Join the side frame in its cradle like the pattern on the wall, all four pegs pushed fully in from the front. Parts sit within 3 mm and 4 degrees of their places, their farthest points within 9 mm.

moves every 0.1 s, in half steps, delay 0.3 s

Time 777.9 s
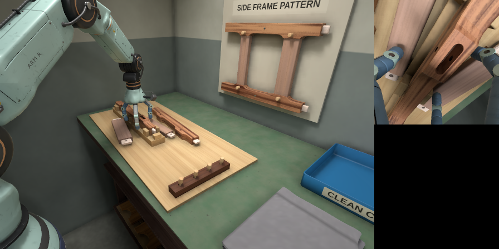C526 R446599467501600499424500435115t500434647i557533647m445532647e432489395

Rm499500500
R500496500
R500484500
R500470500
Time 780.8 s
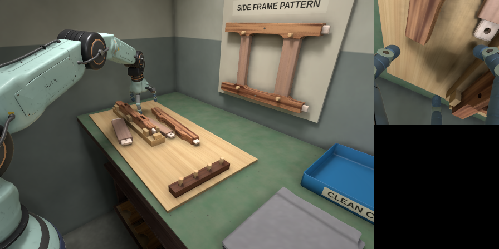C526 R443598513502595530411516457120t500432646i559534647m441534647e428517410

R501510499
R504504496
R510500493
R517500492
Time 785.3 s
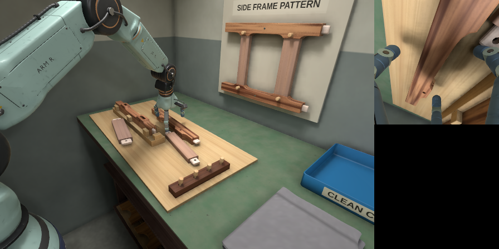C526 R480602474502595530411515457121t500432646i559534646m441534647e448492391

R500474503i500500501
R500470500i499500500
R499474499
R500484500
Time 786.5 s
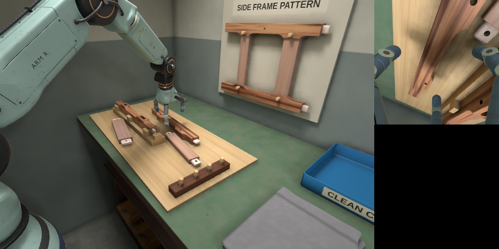C526 R480595472502596529411515456118t500433647i558533646m442533647e447488388

R532500420483502500500t500504500i490494500m510494500
R536502419482502498500t500506500i495497500m504498500
R540504418482502498500t500508500i496498500m504498500
R537506420482500498500t500509500i498499500m504498500
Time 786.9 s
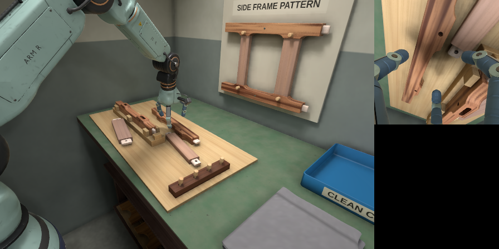C526 R485593456502598521410511457087t500445647i542524646m456525647e447482382

R532508423480498499500t500502500i494497500m506497500
R519516435484494501500t500510499i485491497m516491497
R506524448489492503500t500504500i496498500m504498500
R494526464491494503500t500502500i504502500m497502500
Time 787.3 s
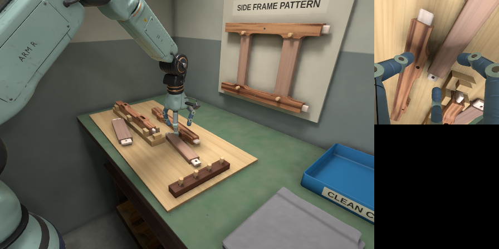C526 R493594437503600508410506456073t500454647i537522646m462522647e450479377

R488524478494494503500
R492514491
hold
hold
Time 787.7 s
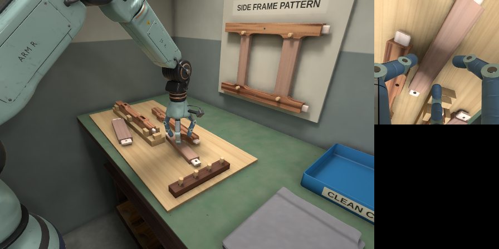C526 R494598427501600501412501452060t500459646i531518646m468519646e452479375

hold
R506500492
R512500481
R518502472
R519508471
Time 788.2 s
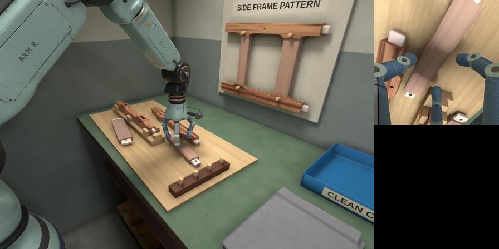C526 R493600426500600500413500451069t500457646i536521646m463521646e452479375

R512518481499498501500
R504528493
R500530500
R500524500
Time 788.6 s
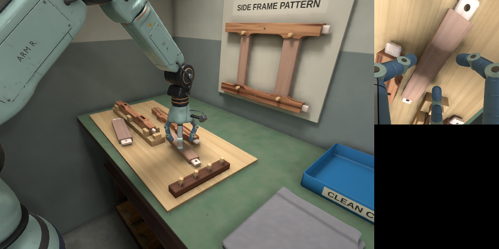C526 R495600422500600500413500451069t500457646i536521646m463521646e454478373

R500514500
hold
hold
hold
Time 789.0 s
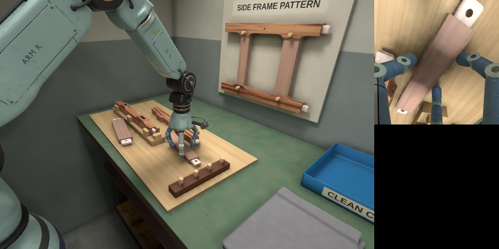C526 R496606420499600499413499450069t500457646i536521646m463521646e456481375

Rt500513501i492495501m508495501
hold
Rt500513500i492496501m509495500
Rt500515499i492495501m510494500
Rt500516498i491493500m510493499
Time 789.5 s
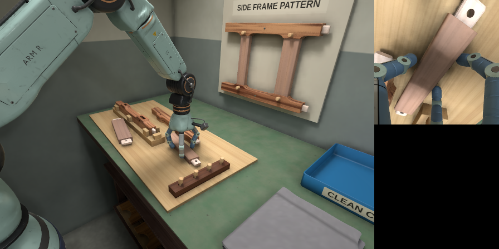C526 R496607420499600499413499450066t500460647i536521646m464521647e456482375

hold
Ri492492498m508491498
hold
Ri493491498m507491498
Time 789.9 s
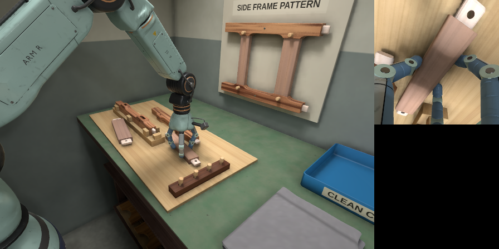C526 R496607420500600499413499450057t500466649i533521649m469520648e456482375

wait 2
R499506499t500509497i491492498m504495498
R499508499
R499508499
R499508499t500508498m503496499
Rt500507498i491492498
Ri495494498m503496499
Rt500517494i484488493m515490494
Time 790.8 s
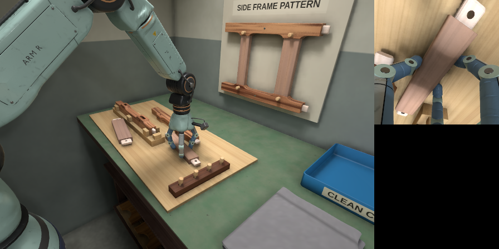C526 R496607420500600499413500450056t500466649i531520649m468520648e456482375

Rt500526490i473482487m526484489
Rt500532486i466477481m532479483
Ri470477483m528479485
R499502499i476477486m522479487
R499488499i478477486m520479488
R499472499
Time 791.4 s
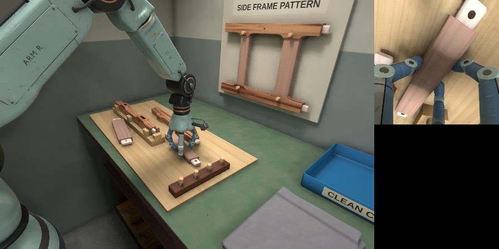C526 R496607420500600500413500450046t500467648i522520646m477519645e456482375

R500450500i479476486m519478487
R498434504
R494428520500494494500i480475486m519477487
R488426539500484486500
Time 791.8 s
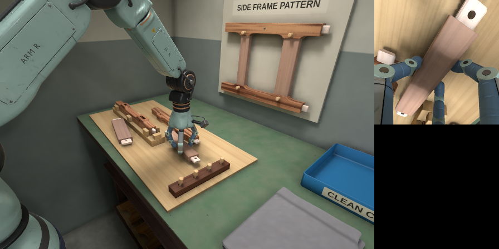C526 R496605420500600499413499450045t500467648i522520646m477519645e455480374

R474424560499474479500i481474487m518477488
R461426575496468473500
R448434582494464467500
R440440585493462463500t500532486i482475487m517477488
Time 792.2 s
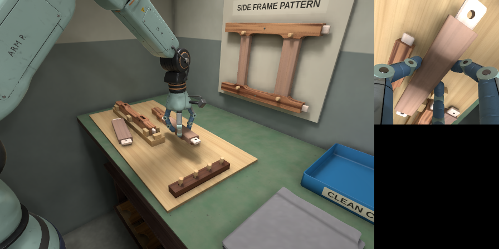C526 R495589424505600500416504445045t500467648i522519646m477518645e449474371

R436448580493462460500
R431452576491462459500
R429456573491462456500i483474488m516477489
R427462572493462455500
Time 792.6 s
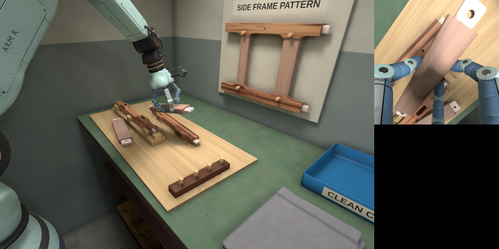C526 R484573444533595499441520422046t500466648i523518646m477518645e437470374

R426464567494462453500
R426466565494462453500i484474488m515476489
R426470562497464453500
R426470559497464453500i485474489m514476490
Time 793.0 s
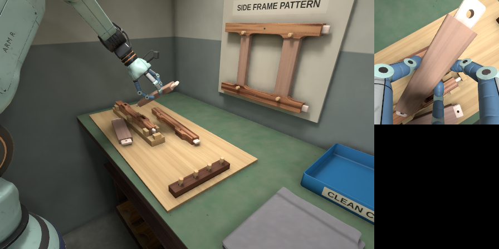C526 R469563461561579507475529408046t500466648i523518646m477518645e426471380

R426472556497464453500
R426474556500464450500
R425476555500466450500i486474489m513476490
R424478553500466450500
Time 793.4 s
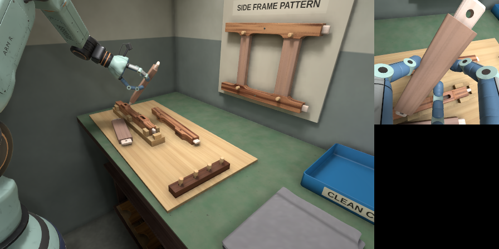C526 R454555475581553525512527404046t500465648i523517646m477517645e415475386

R424484550498466452500
R425490546498468455500t500534485i487474489m512476490
R432498539498472460500
R445508530498478469500
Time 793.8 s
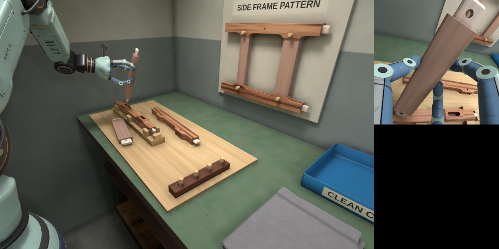C526 R437550488585523547544515412046t500465648i523517646m477516645e405481392

R467520518499488482500
R487528507499494493500
R499520501
hold
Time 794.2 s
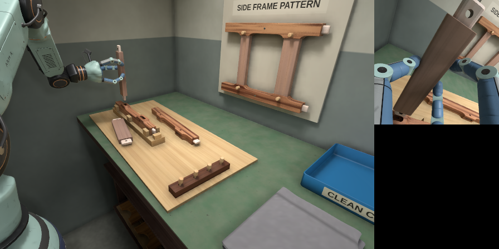C526 R424550497578502562562499422046t500464648i523517646m476516645e398489398

hold
hold
R503506497500500497500
R504510496
R503512497499498499500
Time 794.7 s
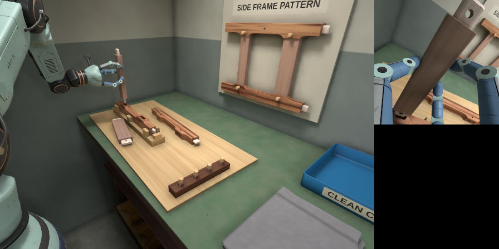C526 R423553497577501563563498423046t500464648i523517646m476516645e397491400

R500512497
R499514499
R499514501
R500510500
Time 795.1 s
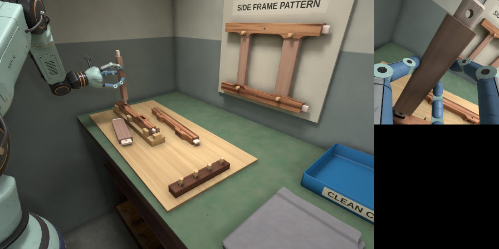C526 R423555497577500564564497423046t500464648i523517646m476516645e398492400

R500510500
R501510501
hold
Rt500535486i473483484m523484486
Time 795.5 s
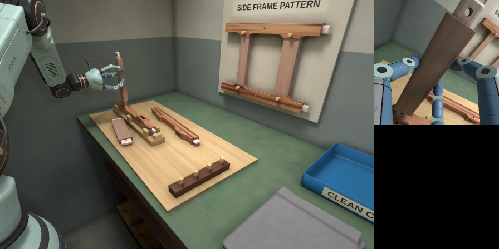C526 R423556497577500564564497423046t500464648i524516646m477516645e397493401

hold
R500510500
R500514500i478480486m521481487
R501520499
R503524500i480479487
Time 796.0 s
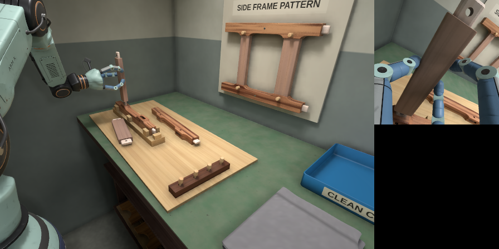C526 R423556497577499564564498423043t500465648i520517645m479517645e397494401

R501528501i478480486m520482488
R501532501
R501534499
R503530500
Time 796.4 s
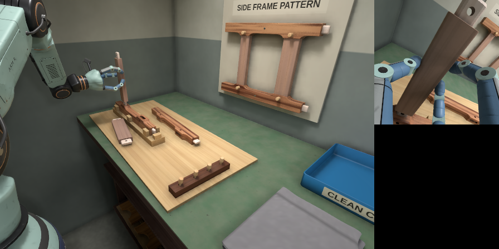C526 R423557497577499564564499423042t500466648i519518645m481518644e397494402

R503526500493502498500
hold
R503524500
hold
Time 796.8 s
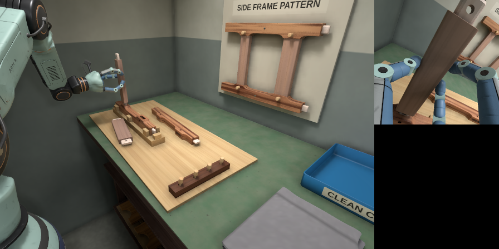C526 R423559497577498564564500423041t500466648i519518645m482518644e397496402

R504528499
R503534500
R503538500
R504540499
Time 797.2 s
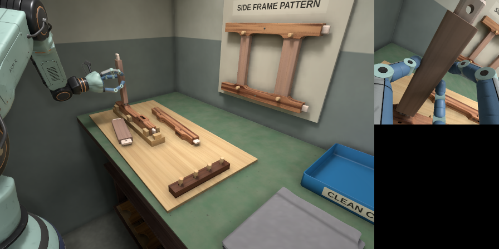C526 R423559497577498564564500423041t500466648i518517645m482518644e397496403

R506540500
R506538500
R503532500
hold
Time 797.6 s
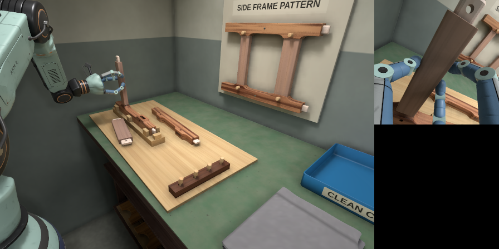C526 R423561497577498564564500423041t500466648i518517645m482518644e396498404

R503528500
hold
hold
R503534500
R503540500
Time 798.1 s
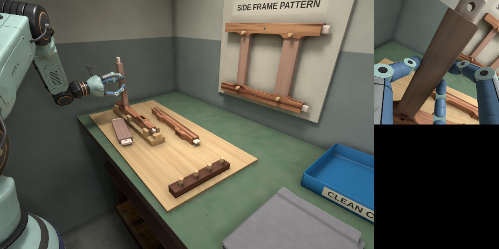C526 R423563497577498564564500423040t500466648i518517645m484518644e396500404

R503538500
hold
hold
R501522499t500517495i489490495m507492496
R501514499t500501500i499500500m500500501
